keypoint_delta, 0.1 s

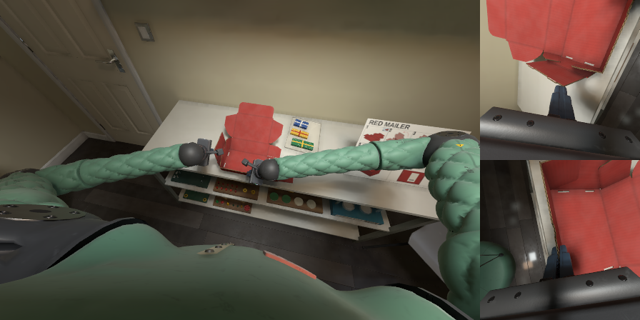R 48 708 416, -35 85 40, 21 -35 91, 3. L -139 603 484, 16 73 67, -17 69 -71, 0. Base. Head 12 54. Camera 760, 0 81 58, 100 0 0

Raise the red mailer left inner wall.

R501502502500500501498503493 L502475501493516478496513488 B500500501 E500499
